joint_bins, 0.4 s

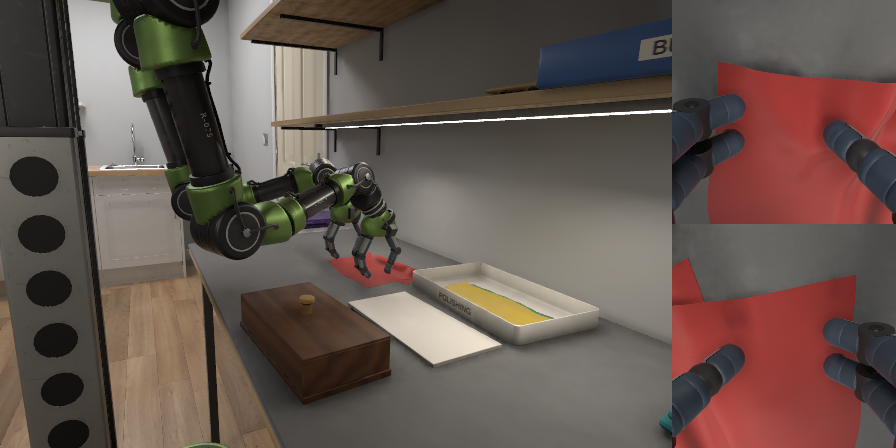R joints -20 8 99 -15 -70 -158, 552 -80 831, -1 0 -100, -100 3 1, 45, tips 0 -32 145, 12 31 147, -12 31 146. L joints -16 8 100 -10 -69 -165, 558 101 832, -1 0 -100, 100 -3 -1, 46, tips 0 32 145, 12 -31 147, -12 -31 147. Torso joints 617. Base. Camera 7 -920 1147, 45 87 -20, 89 -45 1

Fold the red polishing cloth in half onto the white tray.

128 127 125 127 131 129 93 128 128 128 128 128 128 128 128 128 128 127 125 128 132 129 93 128 128 128 128 128 128 128 128 128 128 128 128 128
